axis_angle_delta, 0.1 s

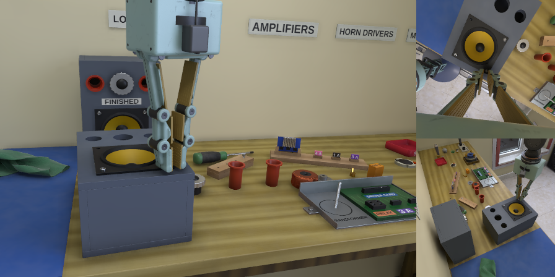R 381 -436 159, 1 0 -100, 42 -91 0, 14. Camera -162 -335 369, 91 -27 -31, -27 -96 5

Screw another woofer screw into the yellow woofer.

position: 0.6 -0.4 -0.1; rotation: 0.10 0.99 -0.04 0.4; gripper: 1.4
